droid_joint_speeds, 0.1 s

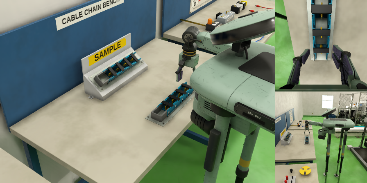R joints 100 103 -72 117 -70 100 -81, 539 -258 82, 0 0 -100, 98 19 0, 70. Torso joints 601. Base. Camera -277 866 930, 60 -57 -56, -69 -72 0

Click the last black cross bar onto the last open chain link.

[-0.11, 0.23, 0.36, 0.29, 0.44, 0.04, 0.54, 0.42, 0.000, 0.000, 0.000, 0.00]
